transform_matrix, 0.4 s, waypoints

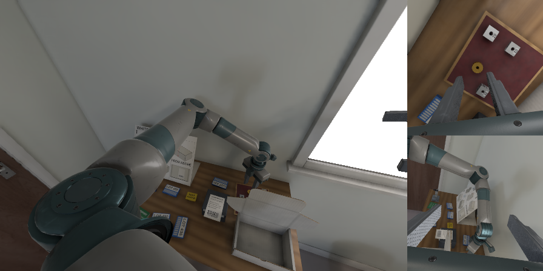R 543 -61 600, -18 93 -33, 95 25 19, 128. L 607 195 81, 0 0 -100, -31 -95 0, 45. Base. Camera 120 60 780, 56 55 -62, 70 -71 0
right matrix: -0.256 0.950 -0.178 0.543 0.278 0.248 0.928 -0.061 0.926 0.188 -0.328 0.600; gripper: 0.128
left matrix: 0.952 -0.307 -0.003 0.607 -0.307 -0.952 0.003 0.195 -0.004 -0.002 -1.000 0.081; gripper: 0.045
base: 0.000 0.000 0.000

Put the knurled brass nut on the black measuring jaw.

right matrix: -0.257 0.950 -0.177 0.543 0.278 0.248 0.928 -0.061 0.926 0.189 -0.328 0.600
left matrix: 0.948 -0.318 0.000 0.615 -0.318 -0.948 0.000 0.185 0.000 0.000 -1.000 0.026
